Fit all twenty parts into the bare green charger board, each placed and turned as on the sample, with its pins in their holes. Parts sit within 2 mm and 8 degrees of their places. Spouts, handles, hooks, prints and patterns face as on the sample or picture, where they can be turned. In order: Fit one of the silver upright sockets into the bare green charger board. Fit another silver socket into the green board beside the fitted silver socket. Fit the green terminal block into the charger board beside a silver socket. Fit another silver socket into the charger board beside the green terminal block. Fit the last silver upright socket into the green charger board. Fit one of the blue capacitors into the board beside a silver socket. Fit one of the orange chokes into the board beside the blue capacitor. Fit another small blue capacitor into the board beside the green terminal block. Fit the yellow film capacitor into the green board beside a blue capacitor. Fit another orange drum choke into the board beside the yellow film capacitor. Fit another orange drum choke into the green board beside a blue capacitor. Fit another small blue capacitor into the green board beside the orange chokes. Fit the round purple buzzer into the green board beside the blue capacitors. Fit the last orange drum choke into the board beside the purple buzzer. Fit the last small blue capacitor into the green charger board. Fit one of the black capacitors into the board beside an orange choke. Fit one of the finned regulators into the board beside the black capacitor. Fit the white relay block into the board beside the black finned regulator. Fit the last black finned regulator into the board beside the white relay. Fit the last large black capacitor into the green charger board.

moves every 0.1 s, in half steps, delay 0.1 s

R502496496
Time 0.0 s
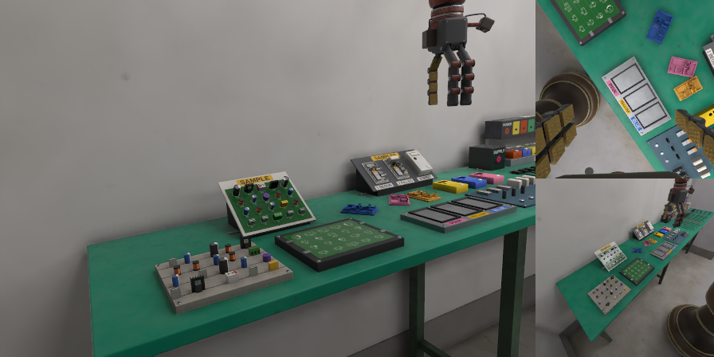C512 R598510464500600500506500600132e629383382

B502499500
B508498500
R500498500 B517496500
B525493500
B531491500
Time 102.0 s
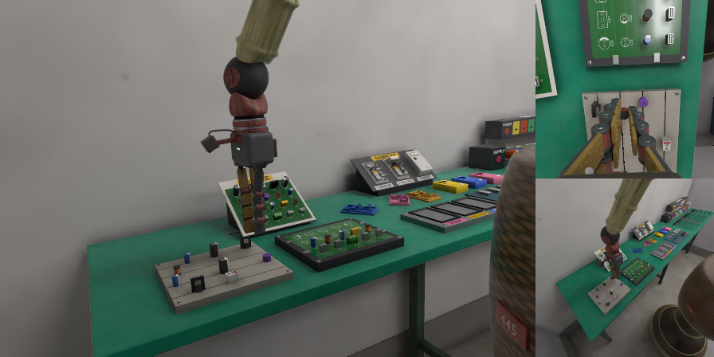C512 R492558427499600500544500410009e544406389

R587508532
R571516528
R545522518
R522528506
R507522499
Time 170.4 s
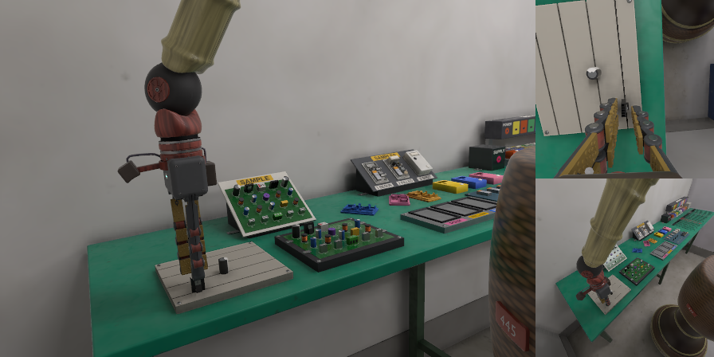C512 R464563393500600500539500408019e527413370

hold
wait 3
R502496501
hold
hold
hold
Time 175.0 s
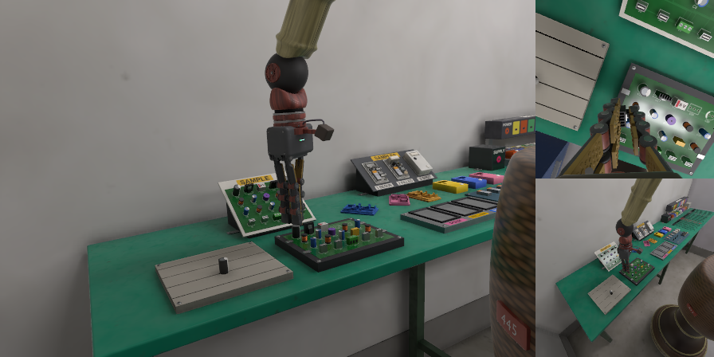C512 R510557435500600499556501583011e554402393

R567498558501410498500
R567502558501410498500
R562512555500414500500
R553522546502426501500
R534530526503454499500
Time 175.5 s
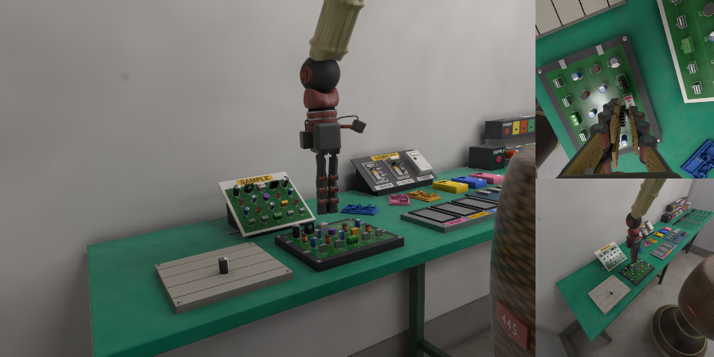C512 R528558451500600499477501597011e563403403

R516532508503480499500
R503524499
R501512498
R501502498
R501498498500500500500
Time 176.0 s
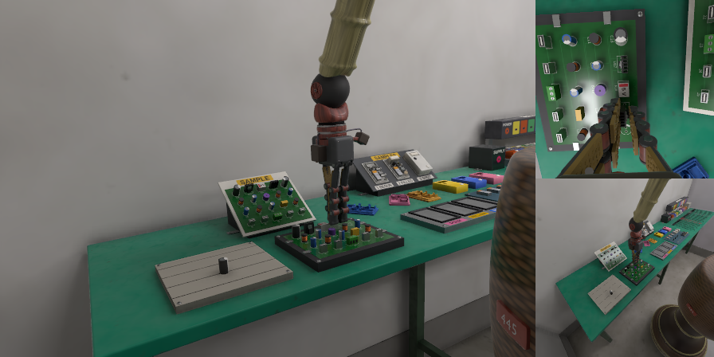C512 R532566455500600500457500590011e563408408

hold
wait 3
R502496496
hold
R502496496
hold
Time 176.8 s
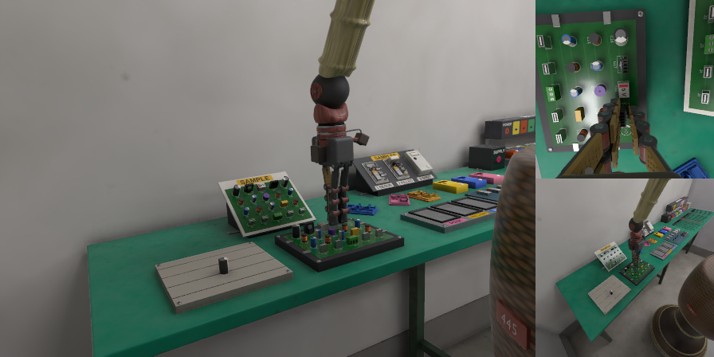C512 R532566455500600500457500590011e563408408

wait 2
R503500499
R504502497
R502504496
R501504498
R501504498500498500500
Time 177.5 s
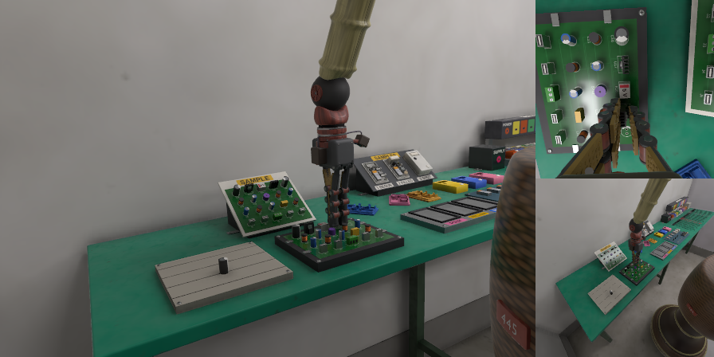C512 R532567455500600500457500590011e563409408

R501504498
R502502496
hold
hold
R501500498500500500510
R503500499500500500506
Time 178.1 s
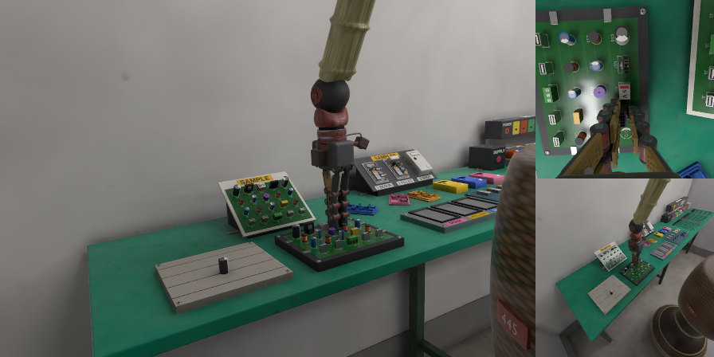C512 R532568455500600500456500590011e562410409

hold
hold
hold
R502498496
hold
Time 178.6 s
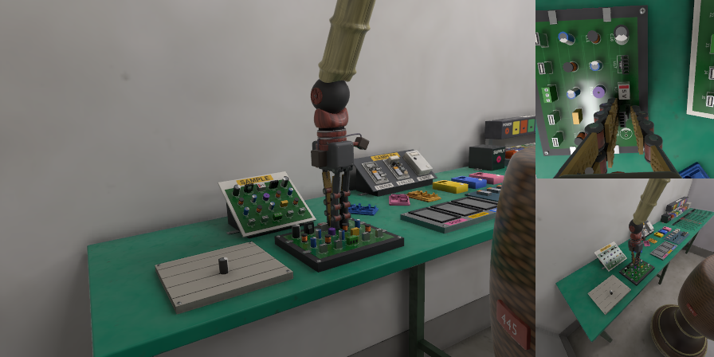C512 R532569455500600500456500590018e562410409

hold
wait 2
R502484496
R502470496
R499452497
R495444493500500500509
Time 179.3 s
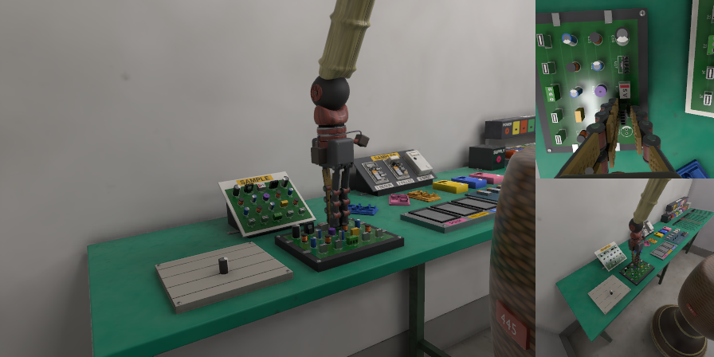C512 R532566455500600500456500590017e563408408

R474450480
R454468462
R435484446
R423492440
R420494436
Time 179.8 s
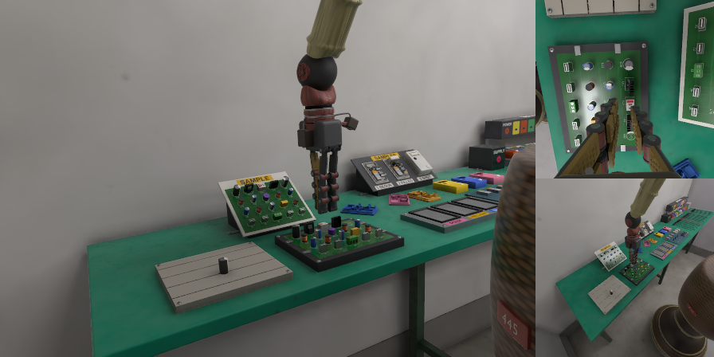C512 R523556447501600500456500590019e560402399

R420496436
R422496437
R422496437499502502500
R420496436
R418498435
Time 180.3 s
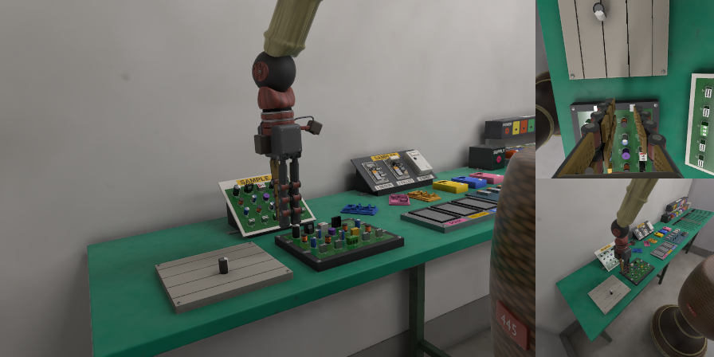C512 R501556430501600500457500590026e549403390

R421500434
R422502437
R430506443
R441512453
R460520467
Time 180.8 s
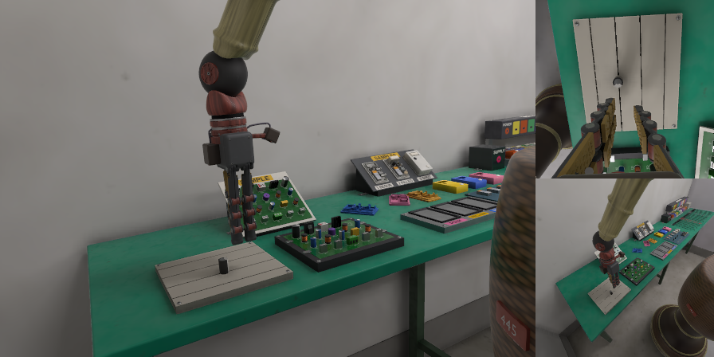C512 R479557414501600501457500590026e537407381

R478522480
R491518491
R500510496
hold
R503498499
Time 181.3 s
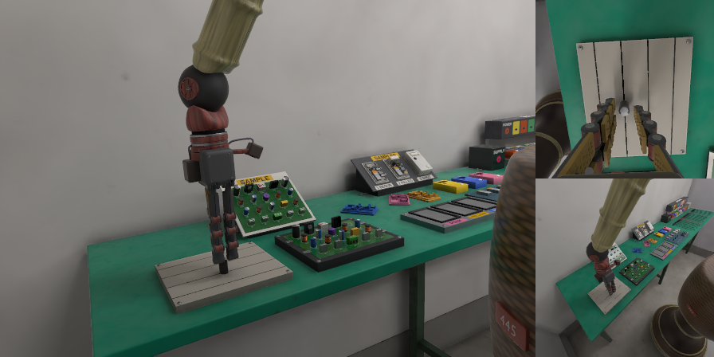C512 R473563409501600500457500590026e532412379

R501498498
hold
R501498498
R503506499
R503514499500498500500
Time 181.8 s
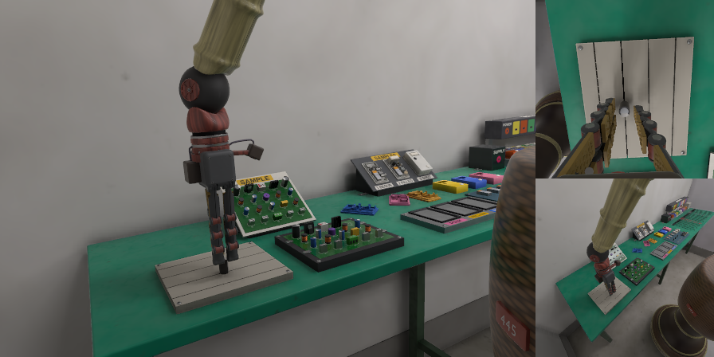C512 R473563409500600500457500590026e532412379

R504518497
R501514498
R501506498
hold
R503496499500500500484
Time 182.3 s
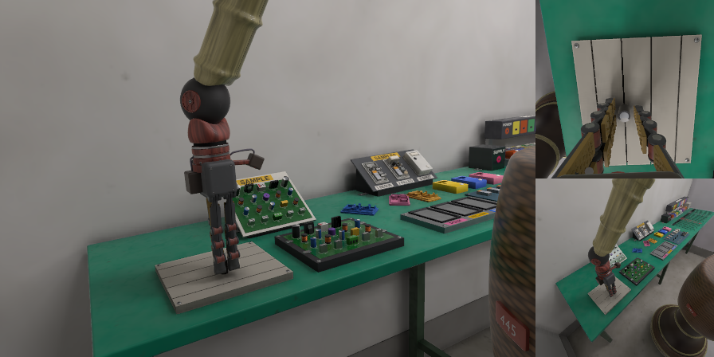C512 R473568409501600500456500590026e530415380

hold
R501498498
hold
hold
hold
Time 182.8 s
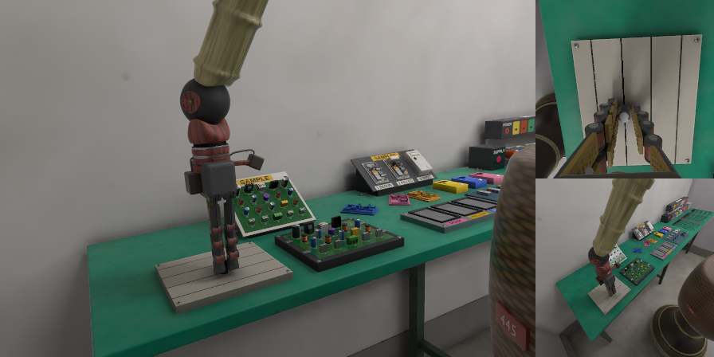C512 R473568409501600500456501590016e530415380

hold
hold
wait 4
R503484499
R504468500502504501500
R514450507502520501500
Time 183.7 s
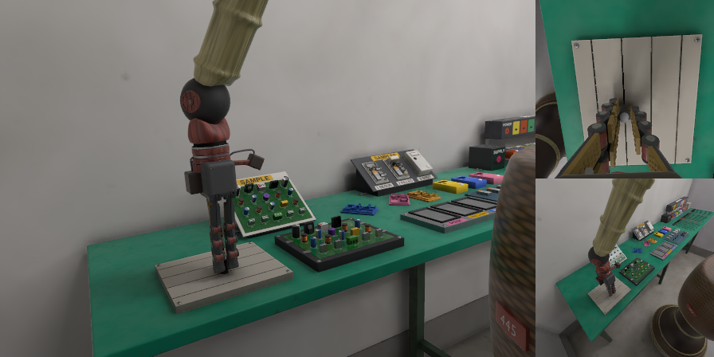C512 R473567409501600500456501590015e530414380

R530442517500542500500
R549452533500566500500
R561468543500582500500
R567484549498588499500
R569492550499590497500
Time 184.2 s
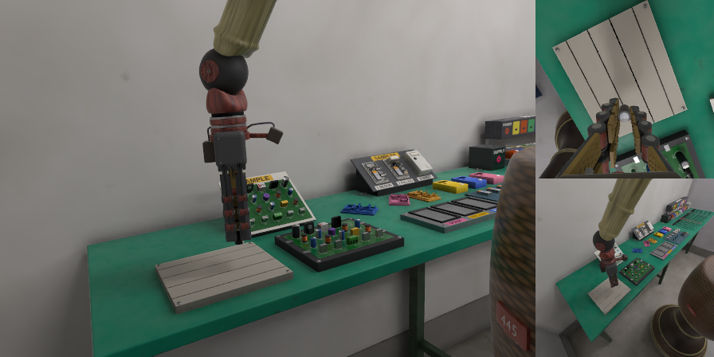C512 R482556416500600500501500600015e540405382

R570496548501590498500
R570498548503590499500
R570496548503590499500
R570496548501590498500
R568496547501592498500
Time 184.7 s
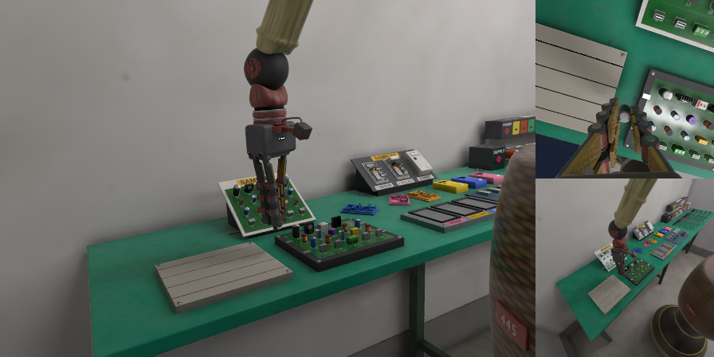C512 R501555430500600500575500566015e550402389

R568496547501592498500
R570496548500590500500
R570496548500590500500
R570496548501590498500
R568496547501590498500
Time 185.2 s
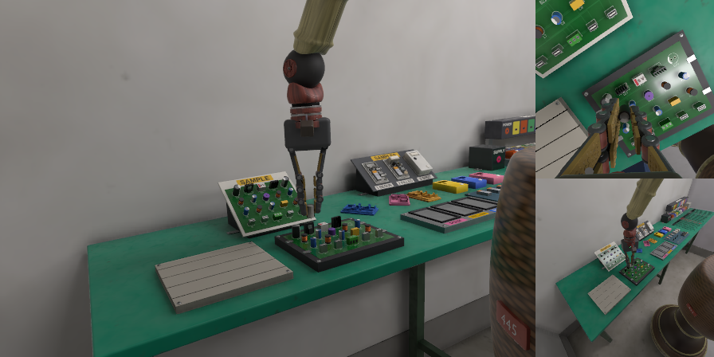C512 R519555443500600499599500486015e560401397

R568500547503590499500
R568504547503588499500
R562512542501580498500
R550522534501568498500
R529530519501540498500
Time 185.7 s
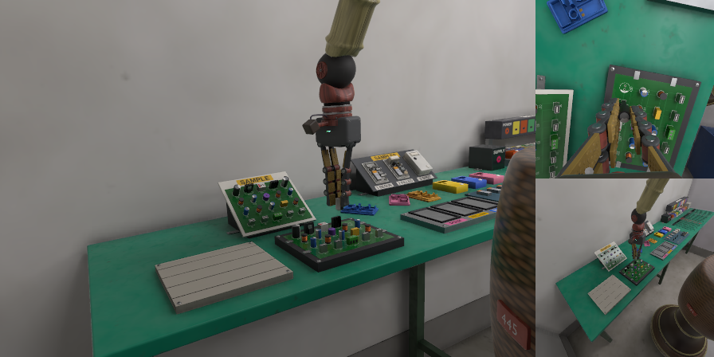C512 R537556456500600499558500418015e569402405

R511532505
R502524496
R500512496502500501500
R501502498
hold
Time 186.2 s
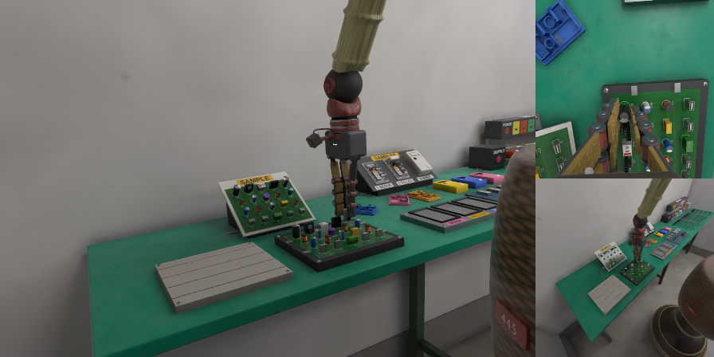C512 R540564459500600500542500409015e568407409

hold
hold
hold
R502500496
R504502497
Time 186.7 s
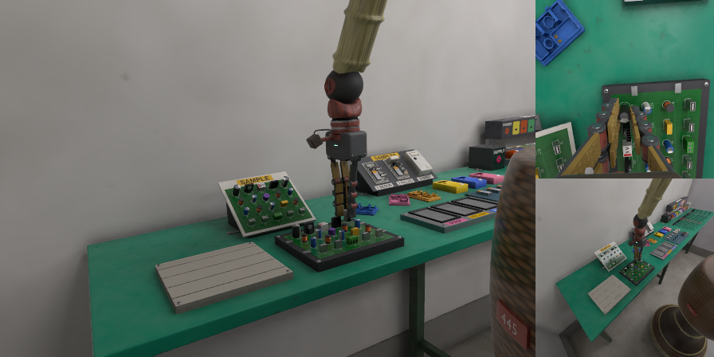C512 R541564459500600500542500409015e568407409

R504504497
R503502499
R501504498
R501506498
hold
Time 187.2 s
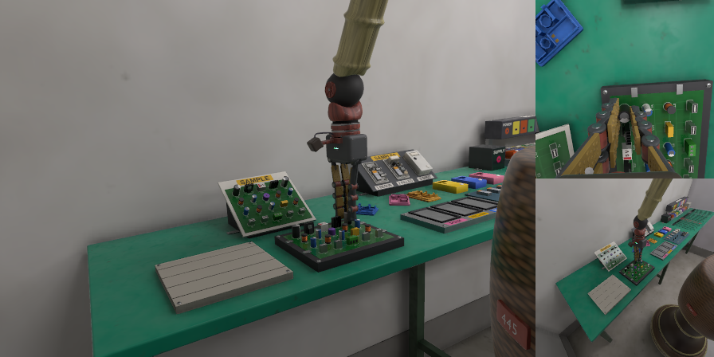C512 R541566459500600500542500409015e568408410

R501496498
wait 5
R504496497500500500510
R503496499500500500506
hold
hold
hold
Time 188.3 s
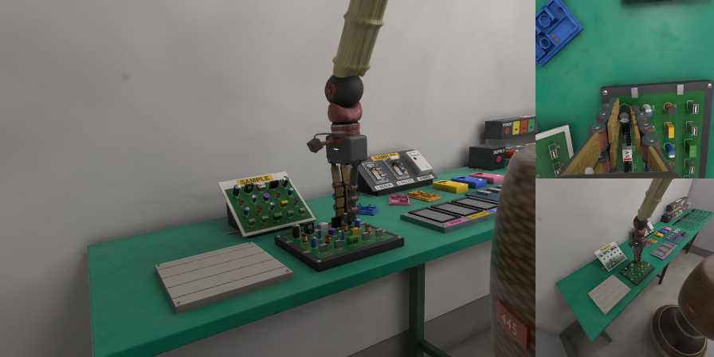C512 R541566459500600500542500409016e568408410

hold
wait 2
R502488496
R502478496
R501460498
R500446496
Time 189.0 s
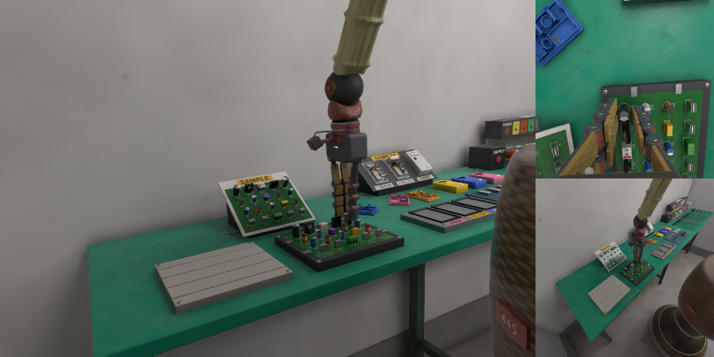C512 R541564459500600500542500409021e568407409

R495432487
R488426474500500500540
R476424457500500500540
R467428441500500500540
R463436435498500499540
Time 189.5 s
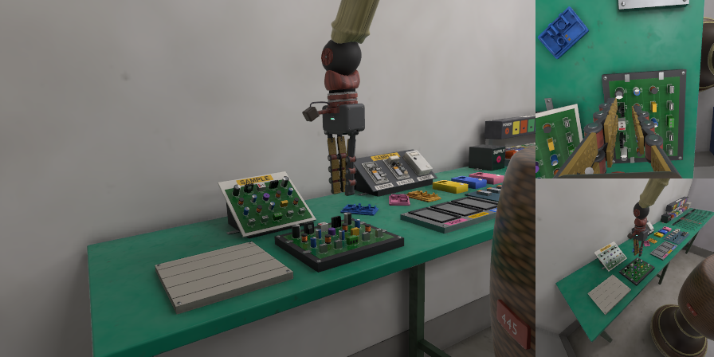C512 R538547454500600500542500409021e571395399

R466448437498500499540
R474464449498500499540
R484478465498500499540
R493488483497500501540
R499496493499500502540
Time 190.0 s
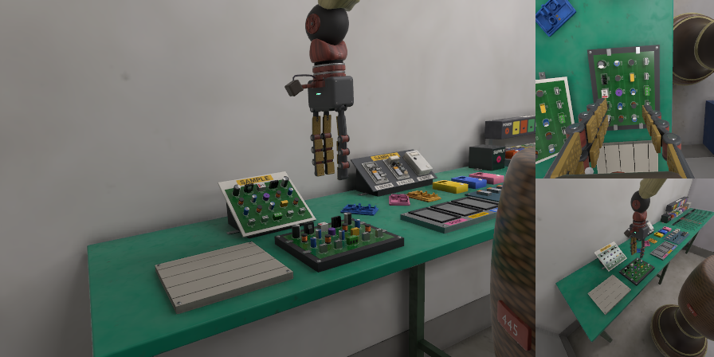C512 R530536440501600501542500409055e572387386

R501498498499500502540
R501496498500500500540
R501496498500500500540
R502496496500500500540
R504496497500500500532
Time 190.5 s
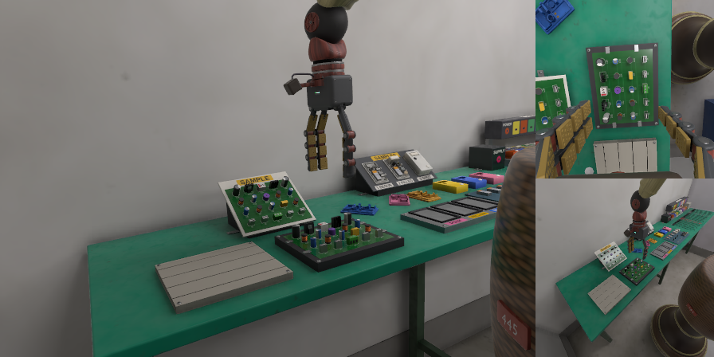C512 R529535439500600500542500409100e572387386

hold
hold
hold
hold
hold
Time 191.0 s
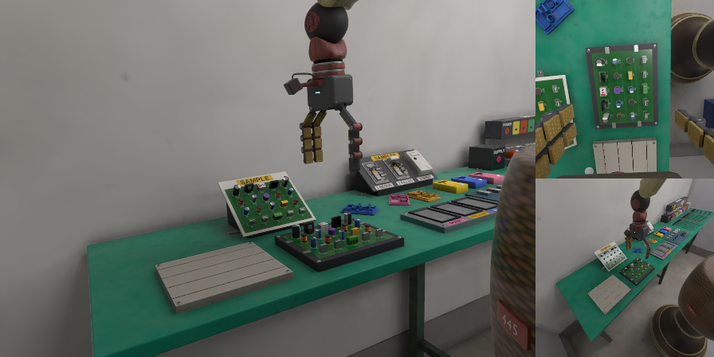C512 R529535439500600500542500409132e572387386

hold
hold
hold
hold
hold
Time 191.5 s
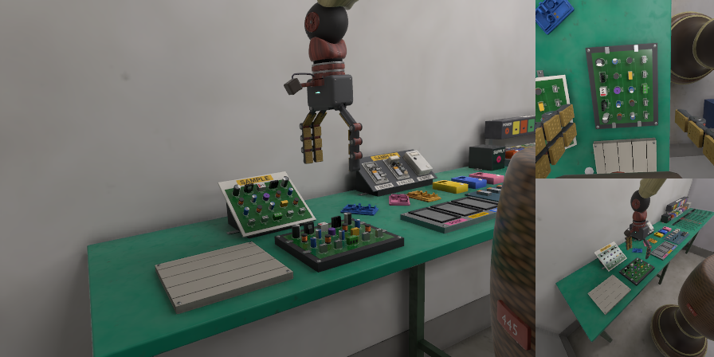C512 R529535439500600500542500409132e572387386

hold
hold
hold
hold
hold
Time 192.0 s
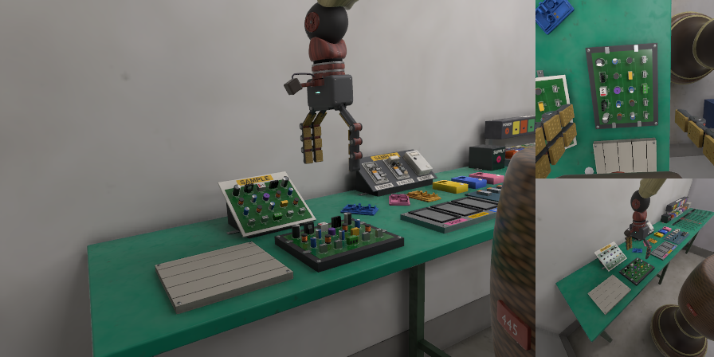C512 R529535439500600500542500409132e572387386

done
